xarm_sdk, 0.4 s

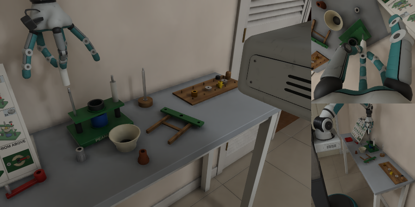R 613 365 1105, 0 -1 -100, 100 6 0, 14, tips 0 -16 146, 90 -29 145, 9 12 146, -9 11 147, -90 -30 145. Base. Camera -6 458 1288, 74 -46 -49, -55 -83 -4
arm.set_servo_cartesian([612.9, 365.3, 1105.4, -179.8, 0.3, 93.6])
arm.set_gripper_position(77)
arm.move_thumb(0.0, -15.9, 146.1)
arm.move_index(89.6, -28.8, 145.0)
arm.move_middle(9.4, 12.0, 146.1)
arm.move_ring(-8.8, 11.2, 146.6)
arm.move_little(-89.8, -29.5, 144.7)
base.move(0.0, 0.0, 0.0)

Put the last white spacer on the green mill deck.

arm.set_servo_cartesian([612.9, 364.8, 1099.2, -180.0, 0.1, 93.6])
arm.set_gripper_position(0)
arm.move_thumb(0.0, -6.0, 140.9)
arm.move_index(89.5, -28.7, 145.1)
arm.move_middle(6.0, 4.3, 142.1)
arm.move_ring(-4.7, 3.4, 142.3)
arm.move_little(-89.5, -29.3, 144.8)
base.move(0.0, 0.1, 0.0)
